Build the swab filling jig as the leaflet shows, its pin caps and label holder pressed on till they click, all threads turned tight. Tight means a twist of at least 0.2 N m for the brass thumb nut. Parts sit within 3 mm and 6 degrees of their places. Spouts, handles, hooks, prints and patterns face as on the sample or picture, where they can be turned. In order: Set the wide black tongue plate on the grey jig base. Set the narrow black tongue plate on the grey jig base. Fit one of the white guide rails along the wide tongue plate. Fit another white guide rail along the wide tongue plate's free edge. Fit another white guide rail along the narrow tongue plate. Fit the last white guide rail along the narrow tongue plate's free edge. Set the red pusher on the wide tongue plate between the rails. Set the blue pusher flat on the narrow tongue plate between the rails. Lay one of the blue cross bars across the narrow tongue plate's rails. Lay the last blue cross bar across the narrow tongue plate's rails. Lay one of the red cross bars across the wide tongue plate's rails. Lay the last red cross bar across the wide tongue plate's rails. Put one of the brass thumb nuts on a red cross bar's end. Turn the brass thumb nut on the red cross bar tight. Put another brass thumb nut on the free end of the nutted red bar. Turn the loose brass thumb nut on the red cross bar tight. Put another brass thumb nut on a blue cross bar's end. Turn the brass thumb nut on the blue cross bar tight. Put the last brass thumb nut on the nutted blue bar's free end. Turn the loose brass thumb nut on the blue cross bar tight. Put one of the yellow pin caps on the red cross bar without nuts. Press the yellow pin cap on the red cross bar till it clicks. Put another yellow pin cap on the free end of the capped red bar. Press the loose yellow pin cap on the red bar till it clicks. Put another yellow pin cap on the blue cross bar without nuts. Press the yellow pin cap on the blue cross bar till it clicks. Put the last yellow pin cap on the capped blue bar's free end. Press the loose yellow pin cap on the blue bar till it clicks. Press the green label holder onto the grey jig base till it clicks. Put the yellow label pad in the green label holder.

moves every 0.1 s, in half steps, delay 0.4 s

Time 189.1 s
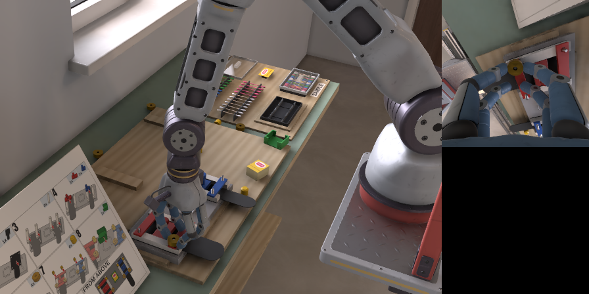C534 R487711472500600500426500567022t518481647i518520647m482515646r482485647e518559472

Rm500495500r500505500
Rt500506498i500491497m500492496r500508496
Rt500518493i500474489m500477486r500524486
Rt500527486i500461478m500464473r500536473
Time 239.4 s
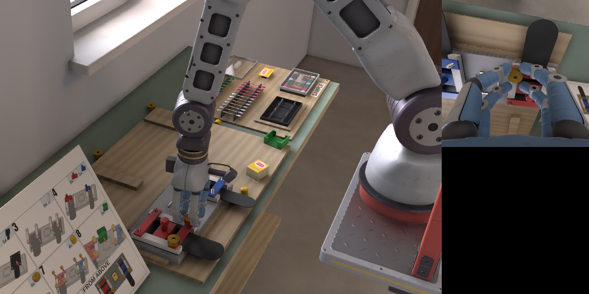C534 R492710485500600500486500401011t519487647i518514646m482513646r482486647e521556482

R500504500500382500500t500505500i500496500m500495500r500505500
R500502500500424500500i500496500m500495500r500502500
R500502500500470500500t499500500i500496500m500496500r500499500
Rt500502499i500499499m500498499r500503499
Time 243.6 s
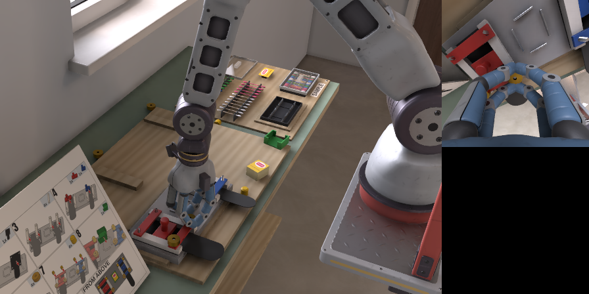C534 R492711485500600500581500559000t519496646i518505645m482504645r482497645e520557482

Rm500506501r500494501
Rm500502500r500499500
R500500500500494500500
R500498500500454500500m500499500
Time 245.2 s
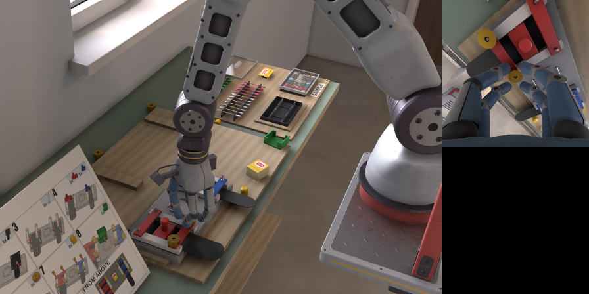C534 R492709485500600500439500579014t518485647i518515647m482515647r482485646e521556481

R505490504t500494500i500506500m500506500r500494500
R514494511
R518502516
R515512514
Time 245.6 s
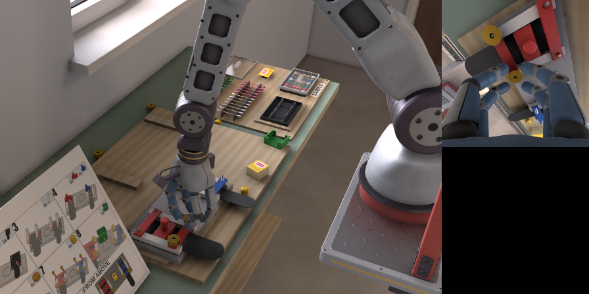C534 R492710485500600500435500576020t518482647i518518647m482518647r482482646e521556482

R508518509t500503500i500498500m500498500r500501500
R505514504t500506500i500495500m500495500r500505500
Rt500506500i500495500
Rt500506500i500495500m500495500r500505500
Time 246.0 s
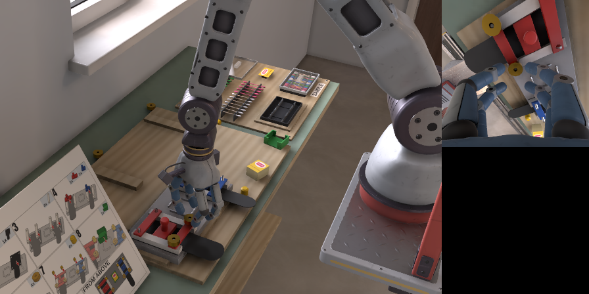C534 R495709488500600500435500576031t518477647i518523647m482524647r482476646e522555483

Rt500500499i500499500m500495500r500505500
Rm500495500r500505500
Rm500495500r500505500
Rm500495500r500505500
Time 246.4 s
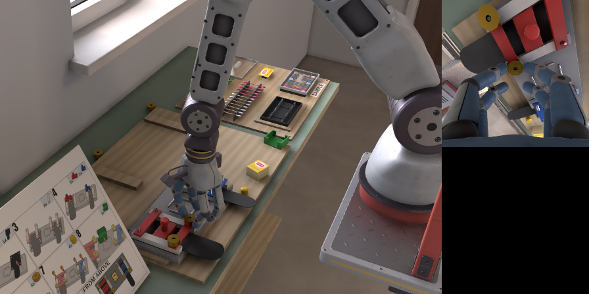C534 R495711488500600500435500576023t518481647i518520647m482520647r482480646e521557484

Rm500495500r500505500
Rm500495500r500505500
Rm500495500r500505500
Rm500495500r500505500
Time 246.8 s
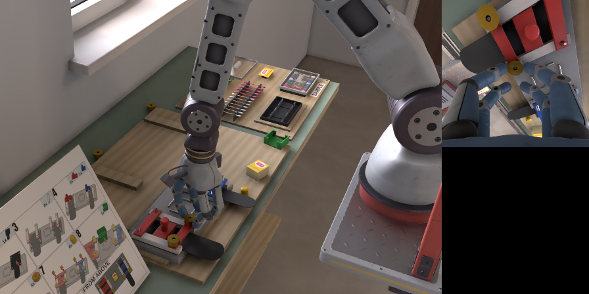C534 R495711488500600500435500576024t518480647i518520647m482514647r482486646e521557484

Rm500495500r500505500
Rt500506498i500489496m500492496r500508496
Rt500518493i500473488m500477486r500523486
Rt500528486i500460477m500464473r500535474
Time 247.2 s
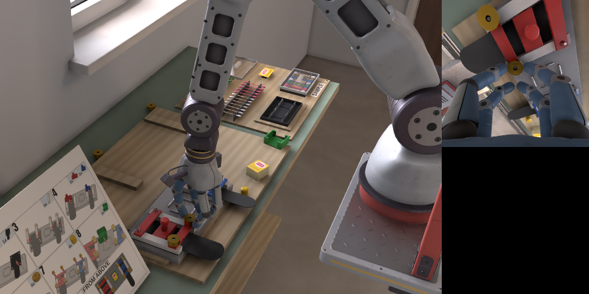C534 R495711488500600500435500576024t518480647i518520647m482508647r482491647e521557484

Rt500529484i500458474m500462470r500537471
Rt501529484i500458474m500462471r500537472
Ri500458474
hold
hold
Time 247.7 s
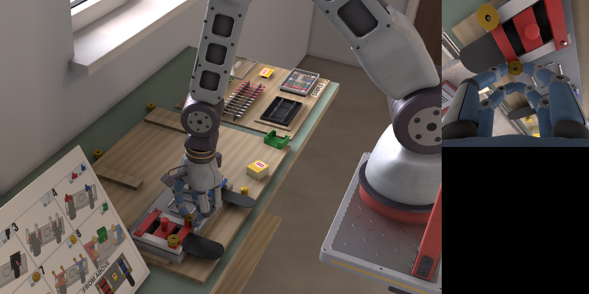C534 R496711488500600500435500576019t518483646i518518646m482505645r482495645e521557484

R498500496500516500500
R499500494499532502500
R499502492499540502500
R498502493500542500500
R496502492500542500500
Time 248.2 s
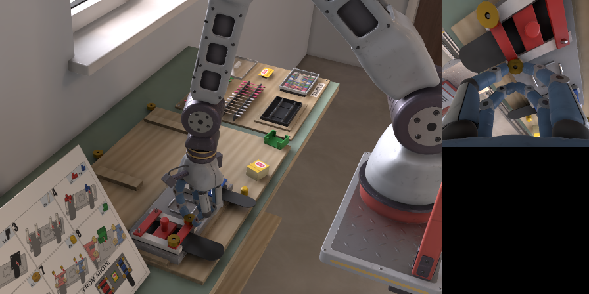C534 R496711489500600500435500576017t519484645i518517646m482504645r482495645e521557484

R496504492500542500500
R496504492499542502500
R495504494500542503500
R493502492502542501500
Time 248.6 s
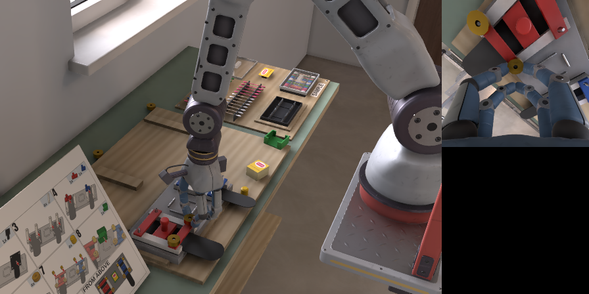C534 R497712488500600500456500590017t519484645i518517646m482504645r482495645e520557484

R493502492500542500500
R492502494500542500500
R492502494500542500500
R492502494499542502500
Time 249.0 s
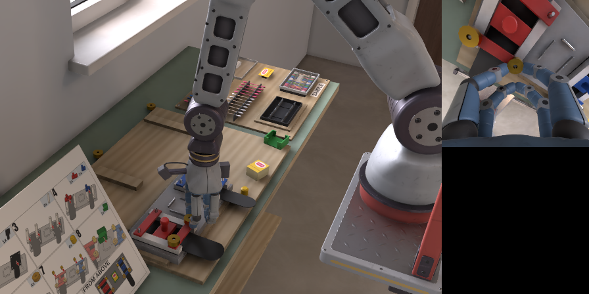C534 R497712486500600500484500599016t518484645i518516646m482504645r482495645e520557483

R491502496499542502500
R491502496502542501500
R488502496502544501500
R490502497500544500500
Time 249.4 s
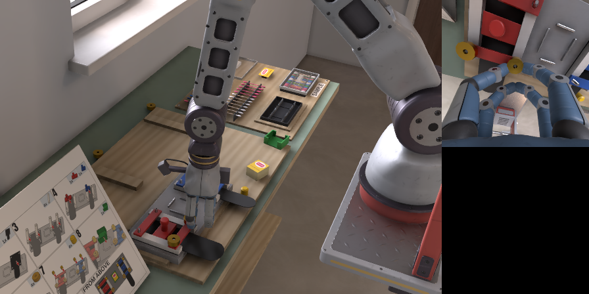C534 R497712484501600500512500599016t518484645i518516646m482504645r482495645e520557481

R488502499499542502500
R490502500499532502500
R490502500502522501500
R490502503502518501500
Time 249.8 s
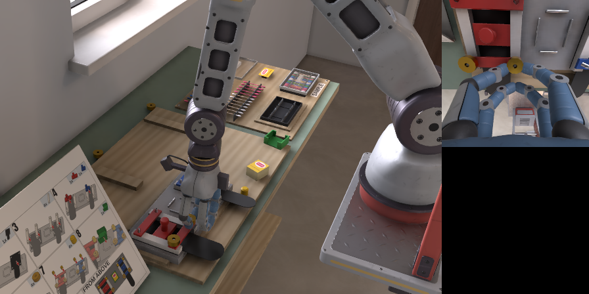C534 R497712483500600500540500592016t518484645i518516645m482504645r482495645e520557480

R490502503500516500500
R492502504499516502500
R500500500500500500500
hold
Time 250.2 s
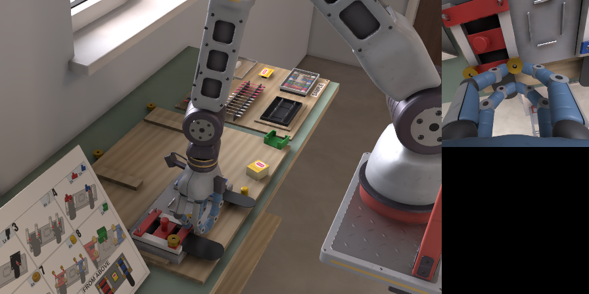C534 R496712482500600500559500581015t518484645i518516645m482504645r482495645e520557479

hold
Ri500462476
hold
Rt501523489i500467481m500467477r500533478
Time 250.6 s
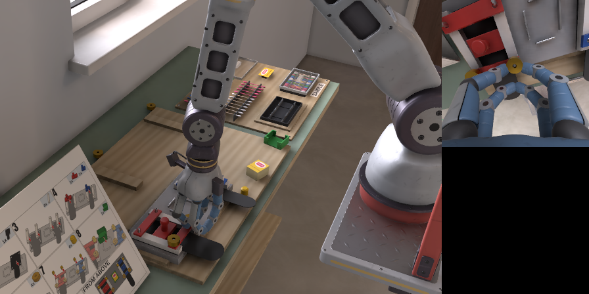C534 R497712481500600500564500577014t518484645i518515645m482504645r482495645e520557479

Rt500510496i500485494m500485492r500515492
R495498504t500499500i500499500m500499500r500501500
R495496504i500501500m500501500r500499500
R496494502
R496494502t500501499i500500499m500500499r500500499
Rt500499499i500501499m500501499r500499499
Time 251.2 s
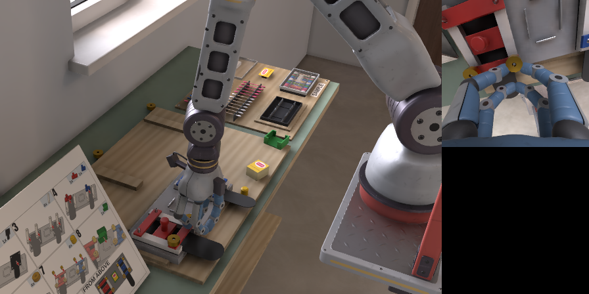C534 R497712481501600500562500578015t518484645i518515645m482505645r482495645e520557479

R499498502t501494500i500505500m500506500r500493500
Rt501491501i500508501m500512501r500488501
R500498500t501491501m500514501r500486501
Rt500497501i500503501m500511501r500490501
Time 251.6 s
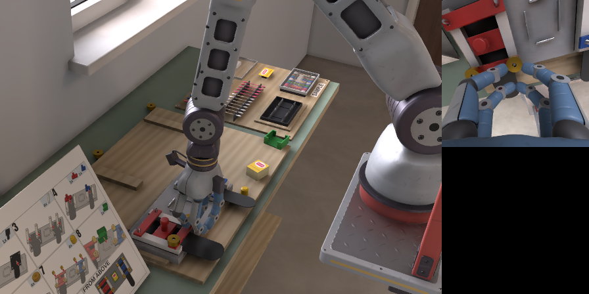C534 R496711482501600500563500578020t517481645i518517646m482507646r482493645e521556479

Ri500499500
R496502502t500503500i500499500
R492504504t500503500r500498500
Rt500503500
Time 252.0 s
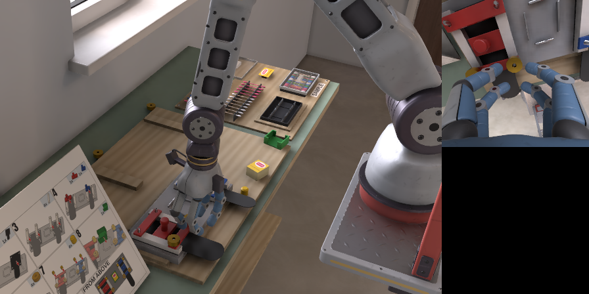C534 R496710482500600500563500578036t518472646i518524646m482519646r482481646e521556479

R497504500
Rt500500501i500499500m500499500r500501500
Rt500503500i500496500m500495500r500504500
Rt500505500i500495500
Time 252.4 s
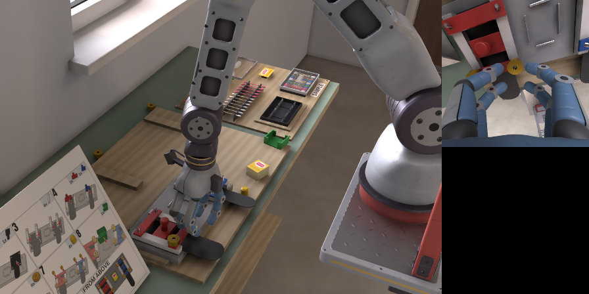C534 R495711482500600500563500578033t518475646i518524647m482523647r482477646e521556480

Rt500505500i500495500m500495500r500504500
Rt500505500i500495500m500495500r500504500
Rt500505500i500500499m500495500r500504500
Rt500501500m500495500r500504500
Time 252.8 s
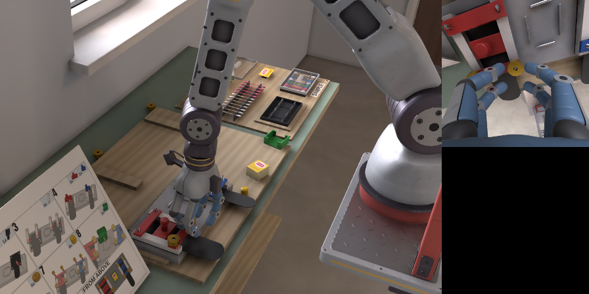C534 R495711482500600500563500578028t518477647i518522647m482520647r482478646e520557480

Rm500495500r500504501
Rt500499499m500495500r500504500
Ri500501501m500495500r500505500
Rm500494500r500506500
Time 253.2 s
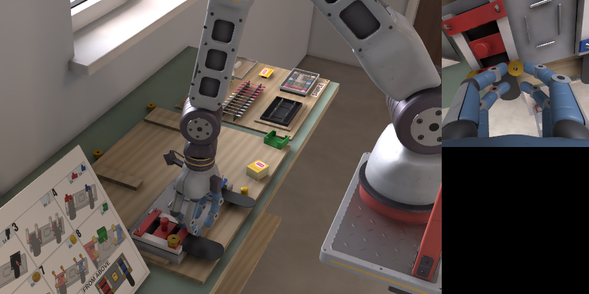C534 R495711482500600500563500578022t518482647i518520647m482515647r482483646e520557480

Rm500494500r500505500
Rr500505500
Ri500498499m500499499
Rt500510497i500484494m500486492r500515493
